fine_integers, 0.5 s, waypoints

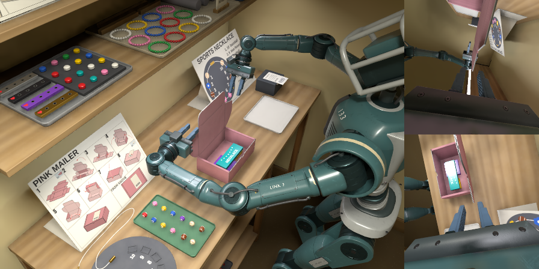R 588 -158 228, -1 41 -91, 100 0 -1, 28. L 587 176 255, 0 -100 1, 100 0 1, 28. Base. Camera 30 980 1098, 40 -63 -66, -84 -54 0
58807,-15772,22809,-19899,-19756,-4169,2823,58710,17632,25494,12086,11998,-12101,2757,0,0,0

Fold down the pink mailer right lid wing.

58829,-13827,18347,-19914,-19763,-4165,23,59201,12164,25507,12088,11995,-12101,0,-2,2,0
